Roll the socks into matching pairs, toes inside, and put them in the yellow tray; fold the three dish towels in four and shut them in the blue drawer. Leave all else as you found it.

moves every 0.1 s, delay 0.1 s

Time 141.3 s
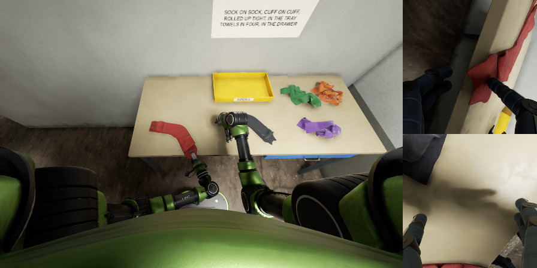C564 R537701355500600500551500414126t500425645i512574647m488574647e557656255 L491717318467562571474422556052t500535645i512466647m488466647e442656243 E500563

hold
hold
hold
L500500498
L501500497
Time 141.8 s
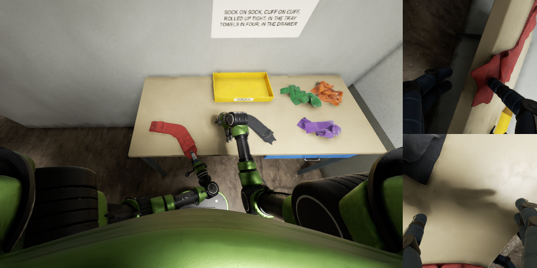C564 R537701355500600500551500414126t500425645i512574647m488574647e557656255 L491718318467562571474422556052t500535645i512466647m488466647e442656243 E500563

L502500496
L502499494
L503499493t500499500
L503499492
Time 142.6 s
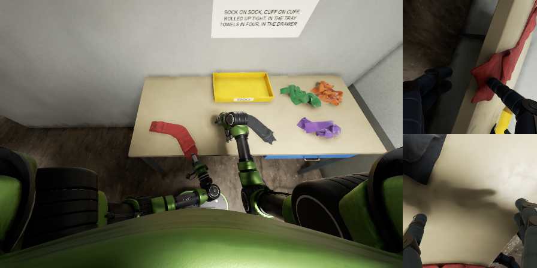C564 R537701355500600500551500414126t500425645i512574647m488574647e557656255 L492718314467562571474422556052t500535645i512466647m488466647e443656243 E500563

hold
hold
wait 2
L500497500
L499496500501500500500
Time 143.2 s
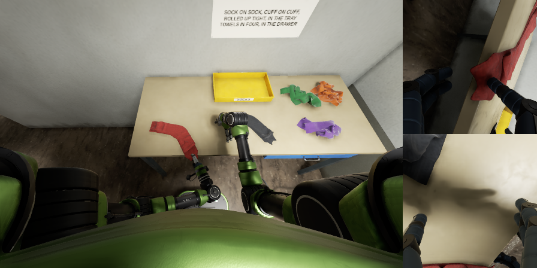C564 R537701355500600500551500414126t500425645i512574647m488574647e557656255 L493718313467562571474422556052t500535645i512466647m488466647e443656243 E500563

L499495501
L498495503502500501500
L497496505503500501500
L496497507
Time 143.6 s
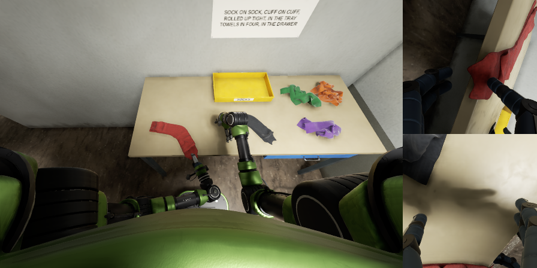C564 R537701355500600500551500414126t500425645i512574647m488574647e557656255 L493717314467562572474421556052t500535645i512466647m488466647e442656243 E500563

L496498508502501501500
L496499509502501501500
L495499508
L496499507
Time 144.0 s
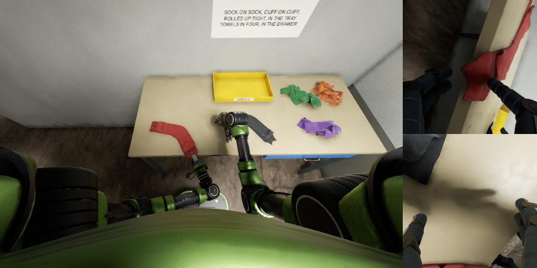C564 R537701355500600500551500414126t500425645i512574647m488574647e557656255 L491717317467559573475420554052t500535645i512466647m488466647e442656243 E500563

L497500504501500500500
L499500502
hold
hold
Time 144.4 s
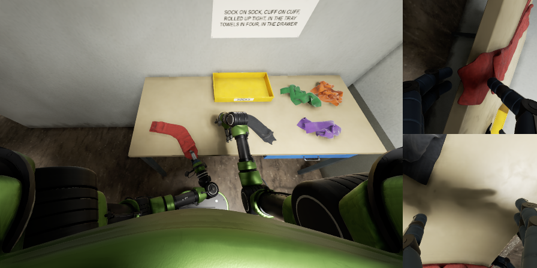C564 R537701355500600500551500414126t500425645i512574647m488574647e557656255 L490717318467558574476419553052t500535645i512466647m488466647e442656243 E500563

hold
L500499499500502500500
L500499500500505500500
L500500500501510500500
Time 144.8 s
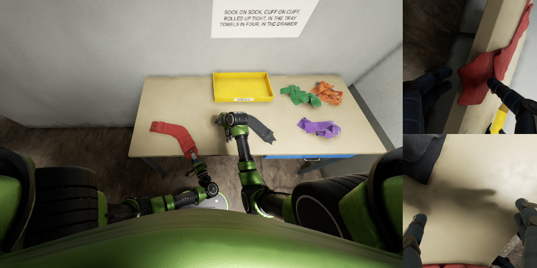C564 R537701355500600500551500414126t500425645i512574647m488574647e557656255 L491717319467558574476419553052t500535645i512466647m488466647e442656243 E500563

L501500501501513501500
L501500501502515501500
L502500501501516500500
L501500501501514500500
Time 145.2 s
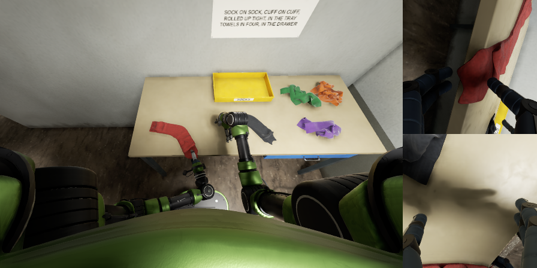C564 R537701355500600500551500414126t500425645i512574647m488574647e557656255 L491717319477557579484418555052t500535645i512466647m488466647e438656241 E500563

L501500500501512500500
hold
hold
hold
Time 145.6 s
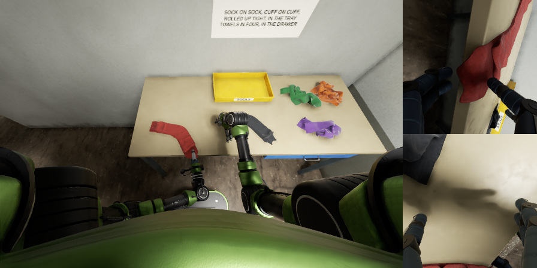C563 R532698355500600500551500414126t500425645i512574647m488574647e553653255 L487714320486557581490418556052t500535645i512466647m488466647e429652239 E500563

hold
L500497500t500496500i500505500m500504500
L500495500499500500500t500488500i500512500m500512500
L500494499498500500500t500488500i500512500m500512500
L500494498497500499500t500495500i500503500m500504500
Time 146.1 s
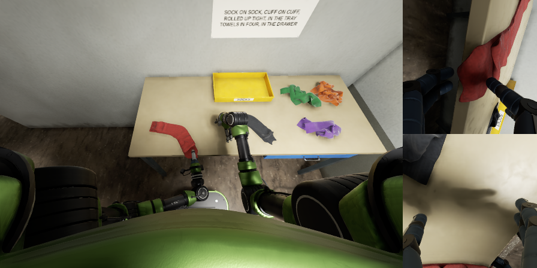C564 R537701355500600500551500414126t500425645i512574647m488574647e557656255 L492716320487557581491418556044t500531646i512470647m488469647e431655239 E500563

L500494497497500499500t500493498i500506498m500505498
L501494496497500499500t500485494i500513496m500512496
L501495495497500500500t500477491i500519494m500519494
L501495494497500500500t500502501i500500501m500500501
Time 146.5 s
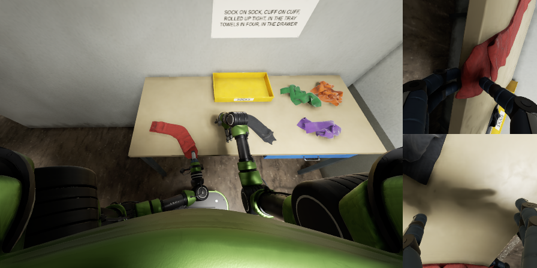C564 R537701355500600500551500414126t500425645i512574647m488574647e557656255 L492715319487560579490420559023t500519644i512480645m488479645e430655238 E500563

L501495494497500500500t500504503i500498502m500498502
L501494494497500499500t500499502i500501501m500501501
L501494495497500499500t500506503i500495502m500496502
L501493496496500499500
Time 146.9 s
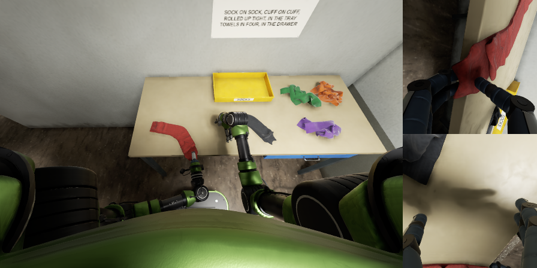C564 R537701355500600500551500414126t500425645i512574647m488574647e557656255 L492713318487562577490422561013t500515643i512485645m488484645e428654238 E500563

L500493497
L500492498497500499500
L499494499498500500500
Lt500501500
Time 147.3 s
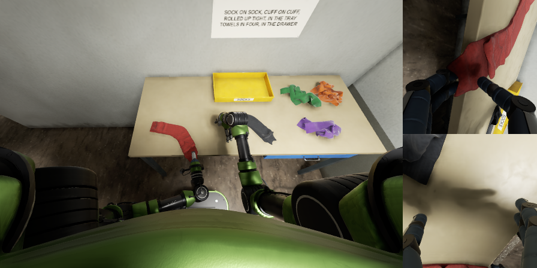C564 R537701355500600500551500414126t500425645i512574647m488574647e557656255 L492711317488565575490424564022t500520646i512481647m488481647e427654237 E500563

hold
hold
hold
Lt500495500i500506500m500505500
L501500498499500500500
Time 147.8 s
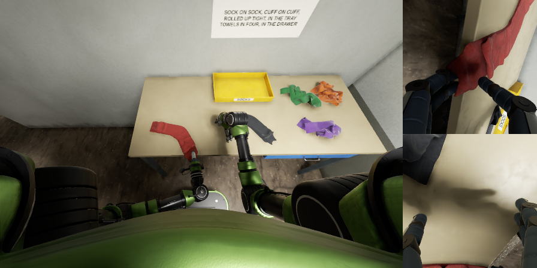C564 R537701355500600500551500414126t500425645i512574647m488574647e557656255 L492710317488566574490425565023t500521646i512480647m488480647e426654237 E500563

Lt500495500m500505500
L501500498498500499500t500494500i500506500m500505500
L500499498498500499500t500495500i500506500m500505500
L500499498t500494500i500506500m500505500
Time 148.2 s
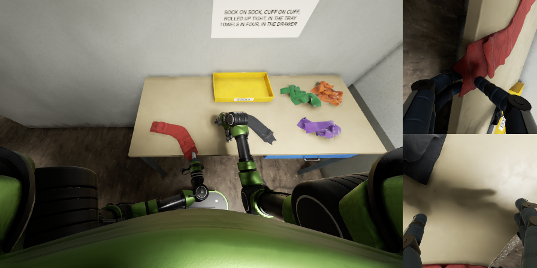C564 R537701355500600500551500414126t500425645i512574647m488574647e557656255 L493711316488567573489426566010t500514646i512487647m488486647e426654237 E500563

L500499498498500500500t500494500i500506500m500505500
L500499498498500500500t500494500i500506500m500505500
L500499497498500500500t500494500i500506500m500506500
L500499497498500500500t500494500i500506500m500506500
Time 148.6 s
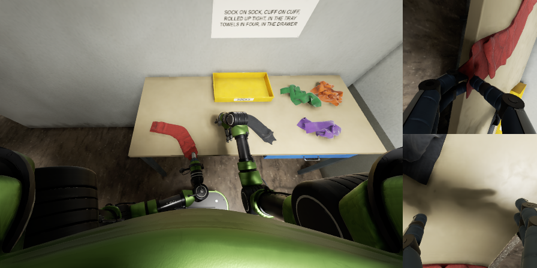C564 R537701355500600500551500414126t500425645i512574647m488574647e557656255 L493710316488569572489427568000t500508646i512494647m488492647e426654237 E500563

Lt500494500i500506499m500506500
Lt500496498i500504498m500503499
Lt500487493i500512494m500510495
Lt500478487i500519490m500518491
